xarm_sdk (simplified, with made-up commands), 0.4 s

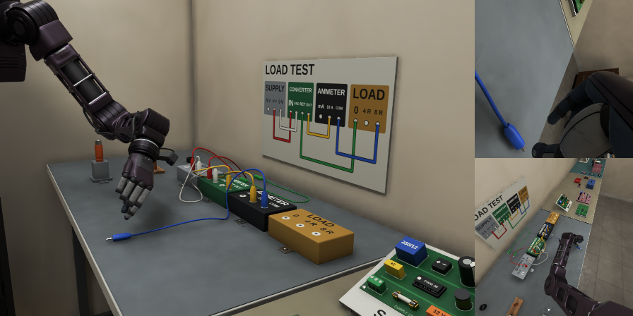R -113 -546 61, -36 36 -86, -71 -70 0, 14, tips 13 21 104, 13 58 105, 6 37 62, -8 33 55, -18 33 50. Base. Camera -749 -1009 337, 92 33 -21, 34 -94 0
arm.set_servo_cartesian([-113.1, -546.3, 61.1, 179.9, 30.8, -45.6])
arm.set_gripper_position(145)
arm.move_thumb(12.8, 21.0, 104.2)
arm.move_index(12.7, 57.8, 105.3)
arm.move_middle(5.6, 37.0, 62.0)
arm.move_ring(-8.0, 33.4, 55.4)
arm.move_little(-18.2, 32.6, 50.0)
base.move(0.0, 0.0, 0.0)

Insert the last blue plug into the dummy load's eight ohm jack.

arm.set_servo_cartesian([-115.6, -541.0, 20.2, 180.0, 30.8, -45.1])
arm.set_gripper_position(146)
arm.move_thumb(12.8, 21.1, 104.2)
arm.move_index(12.6, 57.5, 105.3)
arm.move_middle(5.6, 37.0, 62.2)
arm.move_ring(-8.0, 33.4, 55.2)
arm.move_little(-18.1, 32.6, 50.1)
base.move(0.0, -0.1, 0.0)
